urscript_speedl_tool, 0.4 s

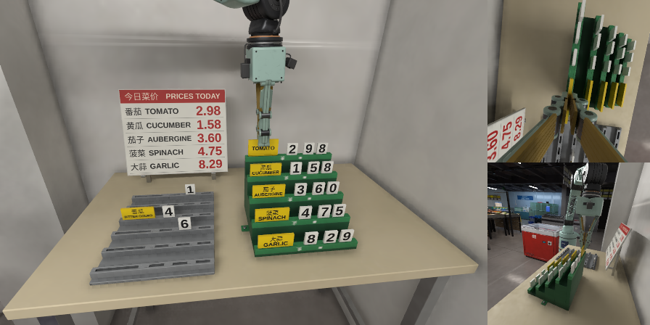R 60 226 669, 3 100 1, 12 0 -99, 5. Base. Camera 456, 1 41 91, 100 -1 0

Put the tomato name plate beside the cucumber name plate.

speedl(in_tool([0.000, 0.000, 0.025, 0.00, 0.00, 0.00]), a=5)
rq_move(255)
set_base([0.000, 0.000, 0.000])
